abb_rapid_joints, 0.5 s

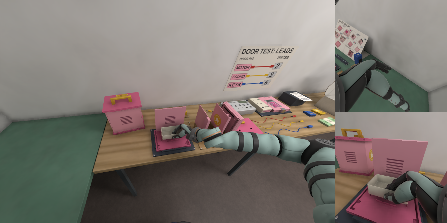R joints 53 68 -62 121 34 -42 120, 502 -120 58, 10 66 -75, 99 -8 6, 0, tips 13 33 105, 21 43 106, 5 44 105. L joints 29 132 10 128 -144 142 -37, 363 440 410, 73 47 -50, 66 -67 33, 81, tips 13 10 103, 18 -89 104, 3 -89 105. Torso joints 206. Base. Head -10 32. Camera 171 -15 529, 73 -15 -66, -17 -98 3
T_ROB_R: MoveAbsJ [52.7,67.6,-62.4,121.3,33.9,-41.8,120.2], vmax, fine, tool0;
T_ROB_R: g_MoveTo 0.0;
T_ROB_R: Set_thumb [13.2,32.5,104.7];
T_ROB_R: Set_index [20.7,43.5,105.8];
T_ROB_R: Set_middle [5.4,44.1,105.2];
T_ROB_L: MoveAbsJ [29.1,131.8,9.5,127.8,-143.8,142.0,-37.2], vmax, fine, tool0;
T_ROB_L: g_MoveTo 80.6;
T_ROB_L: Set_thumb [12.7,10.3,103.3];
T_ROB_L: Set_index [17.8,-89.0,104.3];
T_ROB_L: Set_middle [3.4,-89.5,105.3];
Set_torso [206.5];
Set_base [0.0,0.0,0.0];
Set_head [-10.0,31.9];

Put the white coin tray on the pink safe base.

T_ROB_R: MoveAbsJ [52.8,67.3,-62.4,121.2,33.9,-42.1,120.3], vmax, fine, tool0;
T_ROB_R: Set_thumb [15.2,42.6,101.5];
T_ROB_R: Set_index [18.3,37.3,103.5];
T_ROB_R: Set_middle [4.7,39.4,103.0];
Set_base [0.0,0.2,0.0];
